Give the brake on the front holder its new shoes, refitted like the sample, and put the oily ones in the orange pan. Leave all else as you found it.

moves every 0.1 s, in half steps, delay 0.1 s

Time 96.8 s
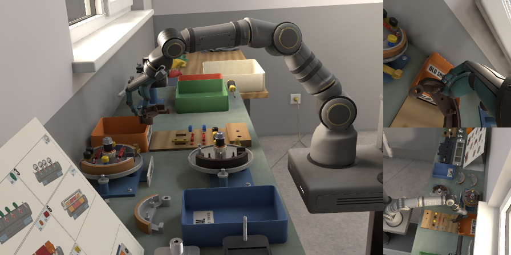C520 R454586538501600504403500523005t511530604i520546605m505548605e556543551

R466508505502452500500
R466508505502454500500
R468510505500456500500
R472510506500462500500
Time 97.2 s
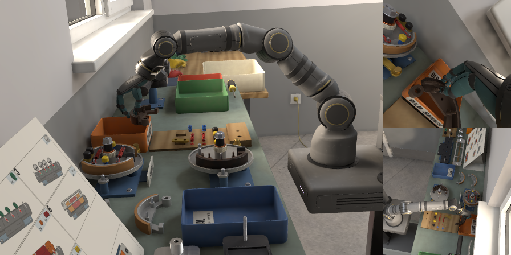C520 R447587539499600505400500494005t511530604i520546605m505548605e550548556

R476512505502468500500
R485510503502478500500t503517494
R489510502500486500500
R496506501
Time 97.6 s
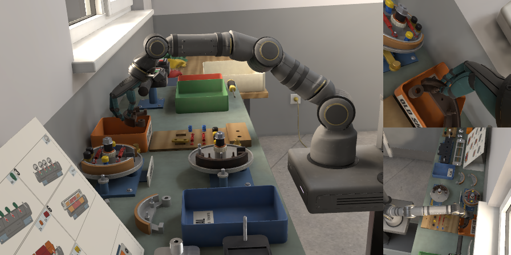C520 R443590540498600506403500474005t511530604i520546605m505548605e545555558

hold
hold
hold
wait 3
R500510498500504498500
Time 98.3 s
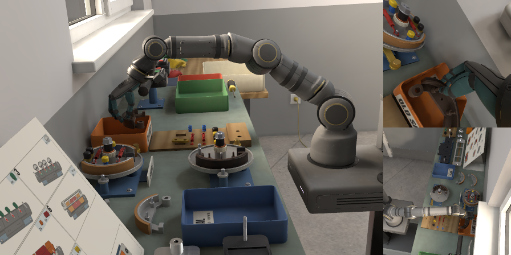C520 R442590540498600505404500471005t511530604i520546605m505548605e544556558

R498522498500508498500
R497542495499512496500
R498554498499510496500
R498562498
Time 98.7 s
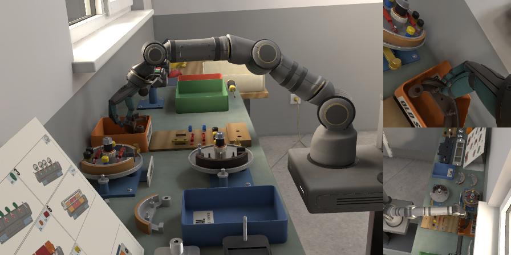C520 R442595539500600505403501476005t511530604i520546605m505548605e544556558

R500560502500504500500
R500548500t504518493
R502534500
hold
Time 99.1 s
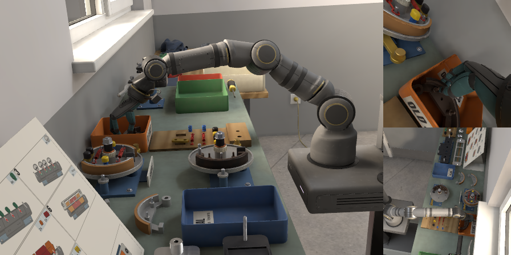C520 R442605539501600505402502478005t512530604i520546605m505548605e544556558

R502506502
hold
hold
hold
R500498500t501509497i499496498m500496498
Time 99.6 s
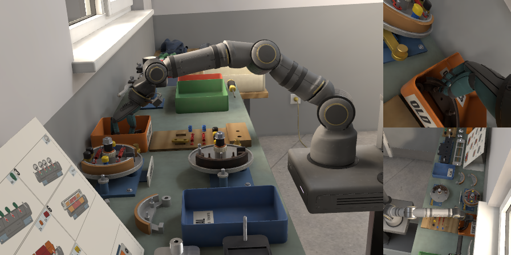C520 R442607539501600505402502479005t512530604i520546605m505548605e544556559

Rt501500500i500499500m500499500
Rt500499500i500501500m500501500
Rt500499500i500502500m500502500
Rt500499500i500502500m500503500
Rt500498500i500503500m500503500
Rt500496500i500505500m500504500
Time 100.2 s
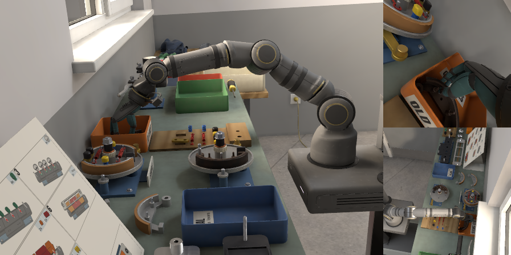C520 R442607539501600505402502479010t512527605i520549606m505550606e544556559

Rt501497500
Rt501499500
hold
R500488502
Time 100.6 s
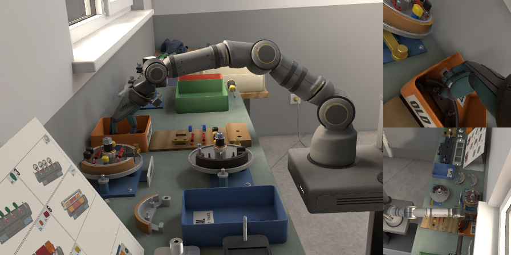C520 R442607539501600505402502479017t513525605i520553606m505554605e544556559

R500468502
R500446500
R500432500
R510426490500494500500
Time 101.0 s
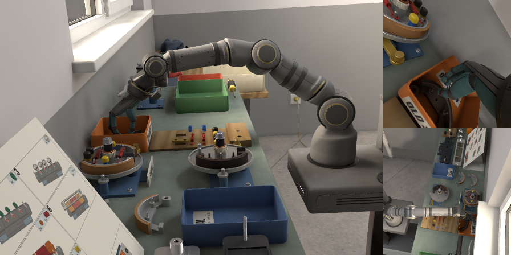C520 R442601539501600505402502478016t513525605i520554606m505554605e544556558

R526428473500486500500e514482501
R548434451498476500500
R566446431498468500500
R580456417498462500500
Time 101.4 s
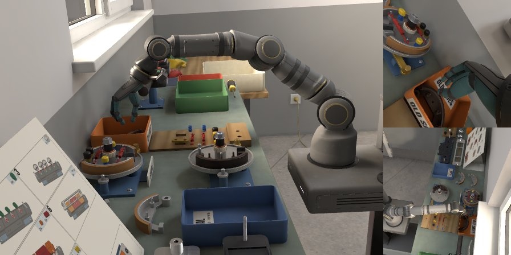C520 R447589533500600504405502469016t513525605i520554606m505554605e546553558

R585468410498458500500
R588474409498456500500
R588480409498456500500
R588484409498456498500
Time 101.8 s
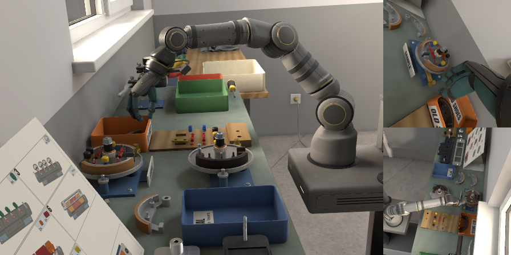C520 R462583518499600504415501447016t513525605i520554606m505554605e555544559

R588488409498456498500
R586492406497456497500
R588496407496456499500
R588502407497456497500
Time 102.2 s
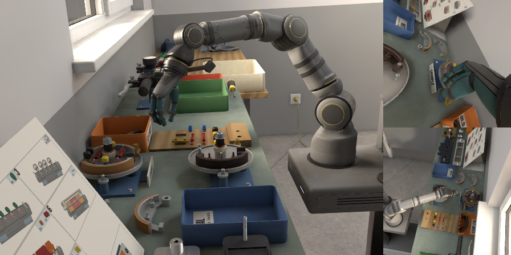C520 R477581501499600502432501426016t513525605i520554606m505554605e562540558

R588506409498456498500
R586514408498456498500e501498496
R583524412498458500500e495502497
R572534424498464500500
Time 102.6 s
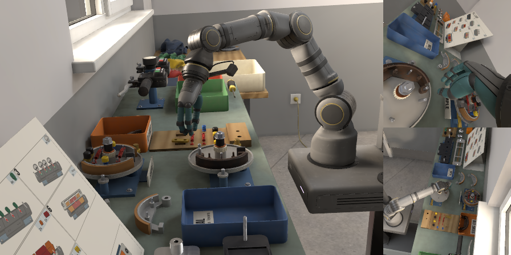C520 R495584483499600501457500410016t513525605i520554606m505554605e565538557

R556540441498472498500
R537540461498482498500
R519534480498490498500
R508522493
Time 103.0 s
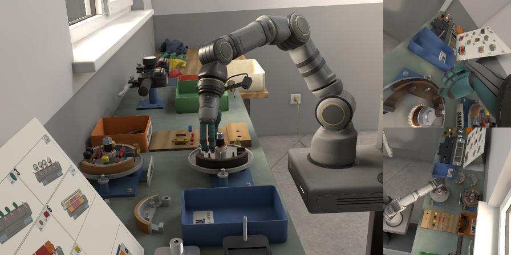C520 R502590475499600501469500405016t513525605i520554606m505554605e563539556

R502512500
R500504502
hold
hold
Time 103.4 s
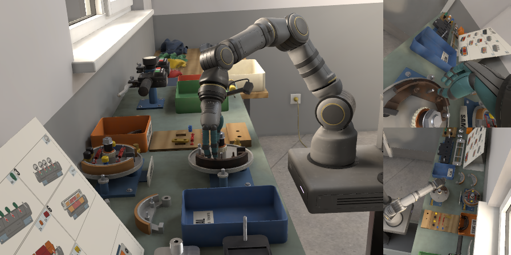C520 R503592474500600500470500405016t513525605i520554606m505554605e562539556

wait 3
R500514502
R500526502
R500532502
R500526502
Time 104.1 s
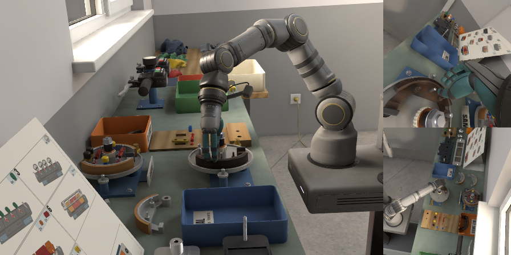C520 R503595474500600500470500405016t513525605i520554606m505554605e562540557

hold
R500506502
hold
hold
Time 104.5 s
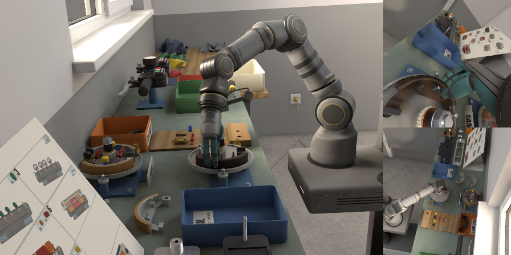C520 R503598474500600500470500405016t513525605i520554606m505554605e561540557

hold
Rt500506500i500494500m500494500
hold
Rt500506500i500494500m500494500
Rt500506500i500493500m500494500
Rt501507497i499496498m500497498
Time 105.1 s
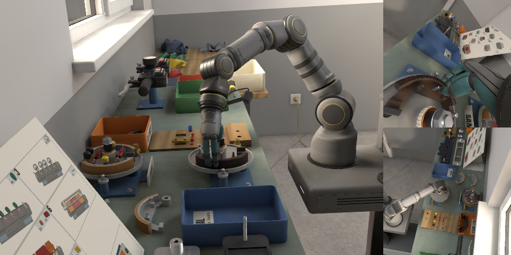C520 R503598474500600500470500405008t513529605i520549606m505549606e561540557

Rt501514494i498493496m499494496
Rt502519492i498491495m499492495
hold
R500490502
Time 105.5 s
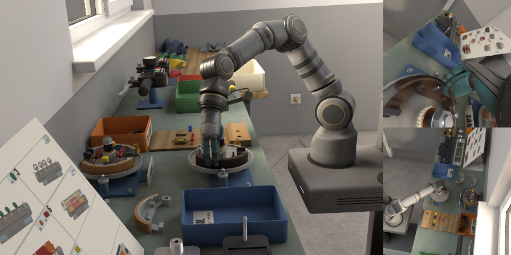C520 R503598474500600500470500405005t512531604i520548605m505548605e561540557

R500472500
R500454500
R500444500
R494434507500504500500
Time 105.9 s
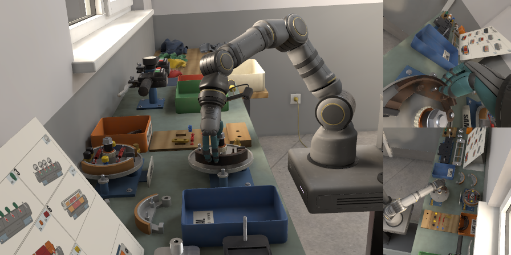C520 R503594474500600500470500405005t512531604i521548605m505548605e562539556

R486424517498510500500
R472422535496522501500
R455430554496534501500
R444446568496542501500
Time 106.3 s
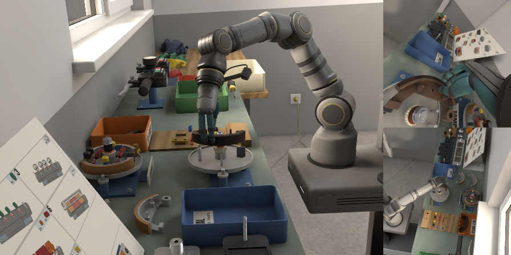C520 R501582477499600499465499406005t512531604i521548605m505548605e565538556

R439464573496546501500
R439476575495548503500
R439486575495548503500
R439490575495548503500
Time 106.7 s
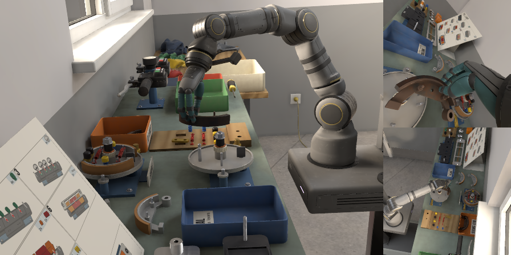C520 R489574490498600496438496421005t512531604i521548605m505548605e570535556

R439494575495548503500
R439498575495548503500
R439500573495546505500
R439504573497546505500
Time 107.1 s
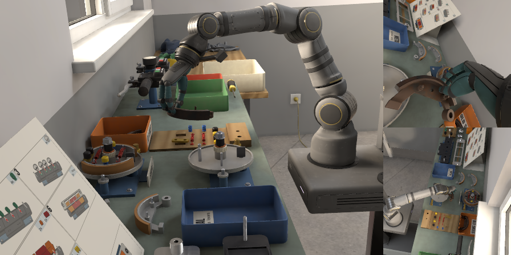C520 R480573501495600494421493440005t512531604i521548605m505548605e571535556

R439506573497548505500
R439508573497548505500
R439508573497548505500
R439510575499548506500
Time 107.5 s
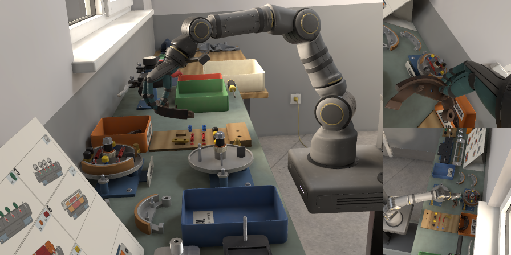C520 R469574513491599494407489465005t512531604i521548605m505548605e570535556

R439512573499548506500
R439512573499548506500t504518493i497491496
R439514573499548506500
R439516571499548506500
